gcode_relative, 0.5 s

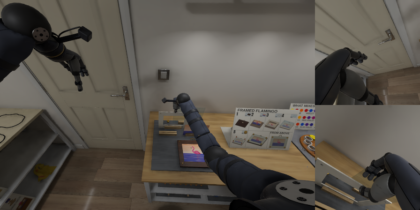R 683 -320 226, 6 -2 -100, 95 -31 7, 20, tips 15 29 124, 21 64 126, 5 65 125, -13 65 122, -28 67 109. L 609 143 580, 0 0 -100, -100 0 0, 96, tips 15 12 123, 21 -106 124, 4 -106 125, -13 -107 122, -28 -104 102. Base. Camera 131 -24 815, 72 -21 -66, -28 -96 0

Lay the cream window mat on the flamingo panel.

T1 G91 G1 X0.2 Y0.1 Z-34.3 A0.0 B0.0 C0.0 S20.6
